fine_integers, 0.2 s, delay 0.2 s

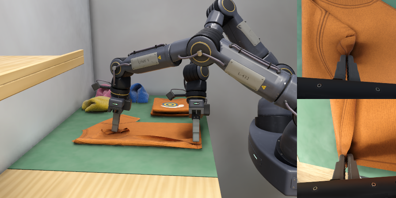R 373 65 807, 0 42 -91, 0 -91 -42, 5. L 661 -9 811, 17 0 -99, 0 -100 0, 3. Base. Camera 404 1041 1192, 12 -96 -25, -99 -12 -2
37344,6450,80724,-27121,49,72,479,66091,-909,81111,31262,-16,2653,311,0,0,0

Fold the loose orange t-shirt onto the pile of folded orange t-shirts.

37366,6576,80561,-27033,46,53,649,66175,93,80781,31257,-22,2644,69,-15,9,-2
